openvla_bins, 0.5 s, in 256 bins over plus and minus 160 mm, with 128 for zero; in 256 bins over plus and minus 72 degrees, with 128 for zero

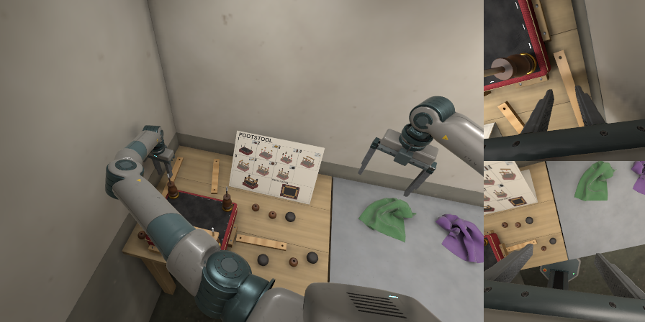R 434 59 828, -3 65 76, 82 45 -35, 128. L -366 59 1299, -2 65 76, -94 -27 21, 45. Base. Camera 1176, 3 -64 -76

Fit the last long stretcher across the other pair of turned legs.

128 128 128 128 128 128 255 123 167 176 128 119 117 90 128 128 128
